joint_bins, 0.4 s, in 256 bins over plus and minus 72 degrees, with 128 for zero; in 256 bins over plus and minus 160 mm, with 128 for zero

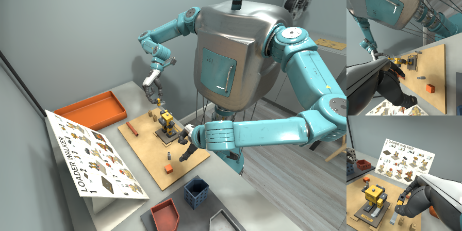R joints 59 52 -70 137 30 -70 93, 422 -100 971, 5 44 -90, 100 -2 4, 16, tips 15 25 124, 15 67 125, 7 44 64. L joints 75 53 -73 90 118 -66 -109, 509 198 971, 42 -27 -87, 56 83 1, 42, tips 15 -7 124, 15 -85 125, 7 -43 74. Torso joints 324. Base. Camera 736 489 1465, -42 -61 -67, -80 60 -4

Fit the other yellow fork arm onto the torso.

143 90 125 117 132 101 138 2 128 128 128 128 128 128 128 129 127 128 128 128 128 128 128 128 111 128 128 128 128 128 128 128 128 128 128 128 128 128
